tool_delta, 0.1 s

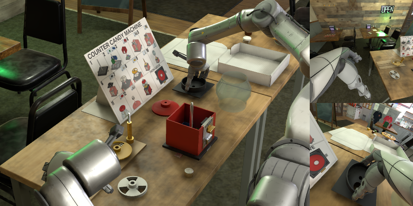R 155 1049 1813, -22 97 14, 53 0 85, 100, tips 9 -7 134, 25 109 136, 7 110 136, -11 108 131. L -154 700 799, 22 84 50, 91 0 -40, 104, tips 9 10 133, 25 -112 135, 6 -113 135, -11 -113 131. Base. Camera 1092, 0 54 84, 100 0 0

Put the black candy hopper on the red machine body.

R507500474500500500484t500534503i498481504m500489501r500495501 L500501500500500500500t500500500m500500500 B500500500
